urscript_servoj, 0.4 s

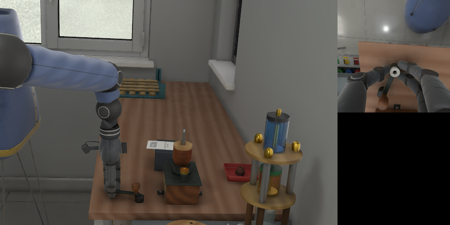R joints 124 61 -128 139 -72 2 67, 522 -332 25, 5 2 -100, -12 99 1, 17, tips 0 -20 176, 15 20 177, -15 18 178. Torso joints 530. Base. Camera 703 -1702 737, -1 95 -31, 100 3 6
servoj([2.1595, 1.0560, -2.2280, 2.4192, -1.2489, 0.0359, 1.1619])
rq_move(227)
set_thumb([0.000, -0.020, 0.176])
set_index([0.015, 0.020, 0.177])
set_middle([-0.015, 0.018, 0.178])
set_torso([0.530])
set_base([0.000, 0.000, 0.0000])

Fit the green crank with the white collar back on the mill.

servoj([2.1628, 1.0550, -2.2247, 2.4200, -1.2505, 0.0429, 1.1556])
rq_move(252)
set_thumb([0.000, -0.007, 0.171])
set_index([0.015, 0.009, 0.174])
set_middle([-0.015, 0.006, 0.174])
set_base([0.000, 0.000, -0.0003])
